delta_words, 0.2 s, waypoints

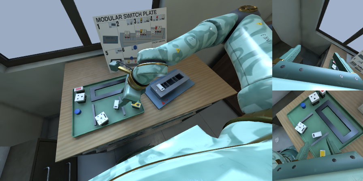R -58 345 186, -48 88 1, 8 3 100, 57. L -487 38 -14, -48 56 68, 78 -9 62, 110. Base. Head -23 57. Camera 1188, 0 84 54, 100 0 0

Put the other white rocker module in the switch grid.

R left 16 down 13 near 5 tipaway 1 ccw 3 L right 0 B500500500 E501500
